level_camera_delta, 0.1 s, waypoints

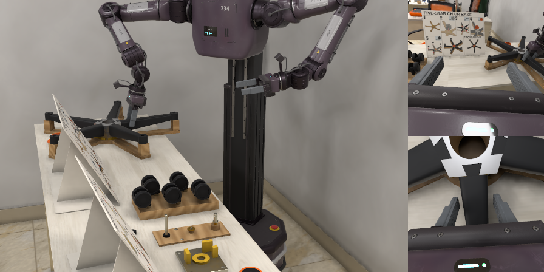R -308 671 2252, -23 97 -7, -31 0 95, 58. L 134 455 1943, -98 15 -11, -11 2 99, 110. Base. Camera 735, 0 31 95, 100 0 0

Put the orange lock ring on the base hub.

R496469498500500499500 L500500500 B500499500
